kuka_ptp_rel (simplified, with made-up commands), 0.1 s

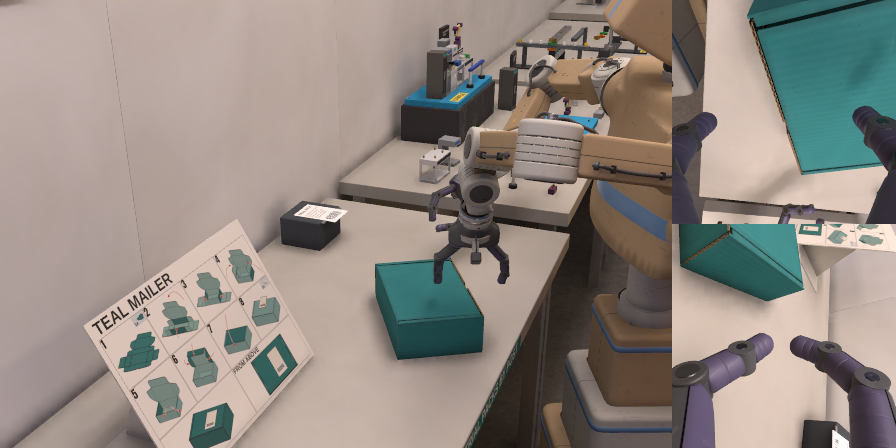R joints 66 75 -114 118 18 2 87, 414 -242 919, 64 68 -36, 54 -7 84, 12, tips 0 -16 144, 0 12 143. L joints 106 16 -110 102 -53 11 -3, 374 56 931, -1 -31 -95, 100 -3 0, 104, tips 0 61 146, 0 -60 147. Torso joints 504. Base. Camera 567 1456 1662, 4 -91 -40, -100 -3 -3

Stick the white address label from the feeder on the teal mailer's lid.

R: PTP_REL {A1 1.41, A2 -1.28, A3 -3.11, A4 -3.91, A5 4.39, A6 0.84, A7 -0.05}
R: GRIP(19.3)
R: SET_thumb({thumb_x 0.0, thumb_y -3.2, thumb_z 0.9})
R: SET_index({index_x 0.0, index_y 5.0, index_z 0.9})
L: PTP_REL {A1 -0.08, A2 0.00, A3 -0.05, A4 -0.04, A5 0.05, A6 -0.06, A7 -0.05}
L: GRIP(104.8)
